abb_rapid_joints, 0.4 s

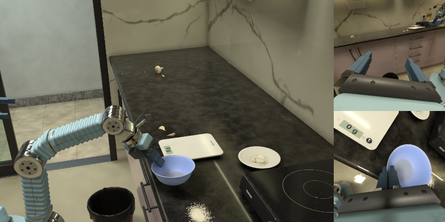R joints 69 -19 13 73 1 74 122, 275 -589 65, 42 -43 -80, -12 -90 42, 7. L joints 8 -22 -24 108 61 85 64, 357 303 45, 56 -82 -7, -80 -52 -31, 94. Torso joints 174. Camera -641 -1221 773, 76 49 -42, 53 -85 -4
T_ROB_R: MoveAbsJ [69.4,-19.4,13.3,72.6,1.5,73.6,121.9], vmax, fine, tool0;
T_ROB_R: g_MoveTo 6.7;
T_ROB_L: MoveAbsJ [8.0,-21.9,-23.6,108.4,60.7,84.6,64.0], vmax, fine, tool0;
T_ROB_L: g_MoveTo 94.0;
Set_torso [173.7];

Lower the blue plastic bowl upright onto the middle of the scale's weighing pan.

T_ROB_R: MoveAbsJ [69.2,-11.3,28.3,60.7,-7.1,78.7,130.1], vmax, fine, tool0;
T_ROB_R: g_MoveTo 0.0;
